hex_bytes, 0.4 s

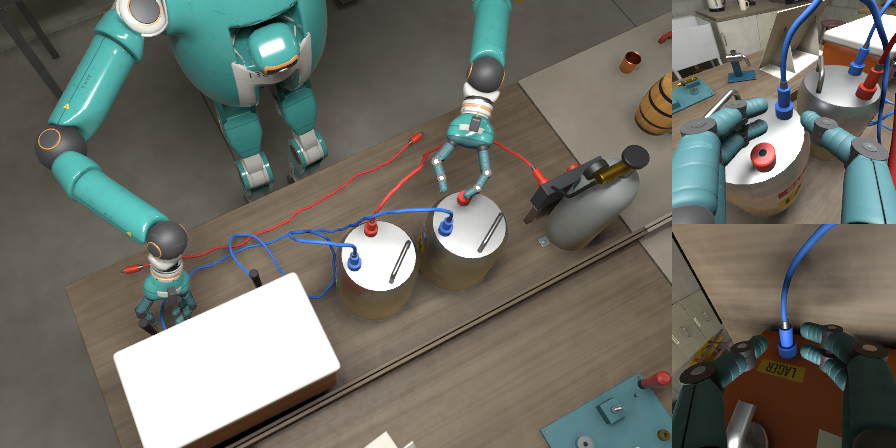R -358 1227 304, -20 90 -40, 87 35 35, 31, tips 0 -24 145, 12 23 146, -12 24 146. L 236 1062 523, -25 35 -90, -95 7 29, 31, tips 0 25 145, 12 -23 146, -12 -23 146. Base. Camera 2164, 0 92 39, 100 0 0

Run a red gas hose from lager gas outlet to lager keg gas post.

97C7B46888258C0B90C2D8008008008008008008007E87FA6E383845B75654F914C22800800800800800800800800800800800800
